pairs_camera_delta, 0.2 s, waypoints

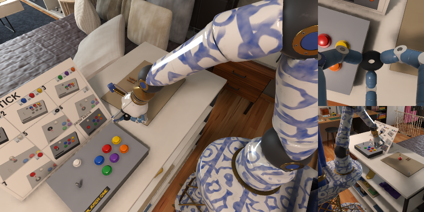R -121 38 674, -41 43 80, 73 -37 57, 31, tips 0 -23 132, 21 12 132, -20 12 132. Base. Camera 1505, 3 -62 -79

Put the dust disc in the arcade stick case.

position x=-28 y=+36 z=-30 rotation rx=-0.4 ry=+0.8 rz=-3.8 grip=-15 thumb thumb_x=+0 thumb_y=+3 thumb_z=-2 index index_x=-4 index_y=-3 index_z=-2 middle middle_x=+3 middle_y=-3 middle_z=-2 | base forward=+0 left=+0 turn_left=+0.0
